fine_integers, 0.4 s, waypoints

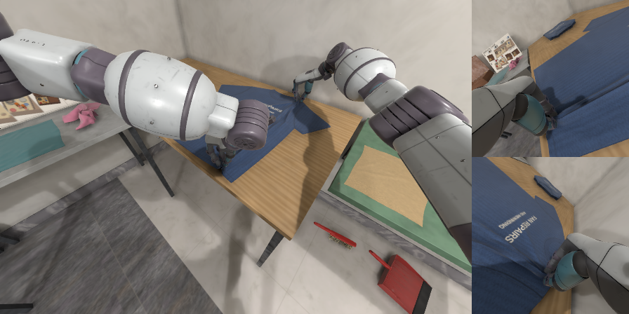R 1054 -394 33, 10 -7 -99, 70 72 2, 0, tips 22 45 154, 30 66 156, 6 63 156. L 623 24 35, 1 1 -100, -70 -72 -1, 0, tips 21 -45 154, 30 -64 155, 6 -62 153. Base. Head -3 48. Camera 254 -5 460, 67 -3 -74, -5 -100 0
105397,-39415,3296,11380,27997,-463,0,2200,4479,15446,2982,6568,15553,647,6297,15560,62333,2392,3457,-29025,11737,-76,0,2122,-4481,15368,3018,-6373,15528,577,-6151,15348,0,0,0,-524,8372

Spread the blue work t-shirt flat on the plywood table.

105378,-39292,7532,11369,27994,-466,0,2284,6377,14844,2941,5372,15152,613,5585,15258,62331,2562,7586,-29008,11745,4,0,2495,-7635,14085,2873,-4096,14502,694,-5386,14890,-3,14,-2,-531,8372
